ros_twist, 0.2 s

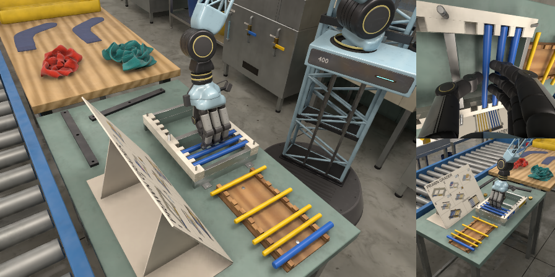R 626 -214 828, 9 26 -96, 33 90 28, 11, tips 0 -18 175, 30 16 178, 0 17 178, -30 16 177. Base. Camera 1230 181 1415, -65 -43 -63, -59 81 5

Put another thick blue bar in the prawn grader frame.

twist: {linear: {x: 0.001, y: 0.002, z: 0.008}, angular: {x: 0.00, y: 0.00, z: 0.00}}
gripper: {position: 0.012}
thumb: {thumb_x: 0.000, thumb_y: -0.005, thumb_z: 0.000}
index: {index_x: 0.000, index_y: 0.005, index_z: 0.001}
middle: {middle_x: 0.000, middle_y: 0.005, middle_z: 0.001}
ring: {ring_x: 0.000, ring_y: 0.005, ring_z: 0.001}
cmd_vel: {linear: {x: 0.000, y: 0.000}, angular: {z: 0.00}}
